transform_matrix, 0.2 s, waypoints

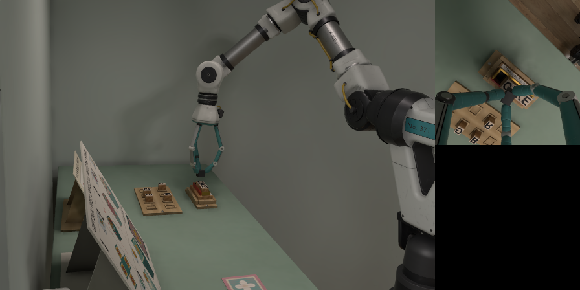R 356 -563 894, 5 6 -100, -5 100 6, 17, tips 0 -12 197, 15 6 199, -15 6 199. Base. Camera 911 639 1331, -43 -86 -26, -90 43 8
matrix: -0.997 -0.049 0.055 0.356 -0.046 0.997 0.058 -0.563 -0.058 0.055 -0.997 0.894; gripper: 0.017; thumb: 0.000 -0.012 0.197; index: 0.015 0.006 0.199; middle: -0.015 0.006 0.199
base: 0.000 0.000 0.000

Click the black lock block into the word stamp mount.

matrix: -0.862 -0.477 0.169 0.369 -0.444 0.873 0.201 -0.519 -0.244 0.098 -0.965 0.900; gripper: 0.002; thumb: 0.000 -0.010 0.197; index: 0.005 0.003 0.196; middle: -0.003 0.003 0.195
